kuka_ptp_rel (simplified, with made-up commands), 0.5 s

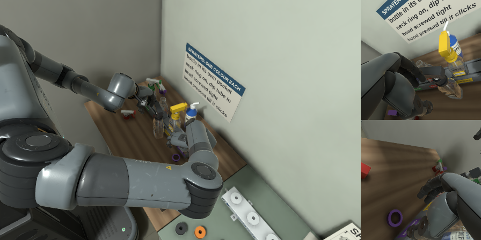R joints 63 50 -90 87 126 -41 -99, 512 -98 102, 17 13 -98, -43 90 4, 58, tips 17 10 124, 27 84 124, 6 84 125, -16 84 121. L joints 22 32 -57 127 -2 -109 88, 450 83 253, 0 0 -100, -90 -43 0, 39, tips 17 -19 123, 26 -74 124, 6 -74 125, -15 -75 121. Torso joints 786. Base. Camera 172 -465 907, 43 48 -77, 81 -58 9

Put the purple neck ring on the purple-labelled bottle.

R: PTP_REL {A1 -4.56, A2 -5.34, A3 2.63, A4 -8.31, A5 -0.89, A6 -3.32, A7 -7.34}
R: GRIP(57.6)
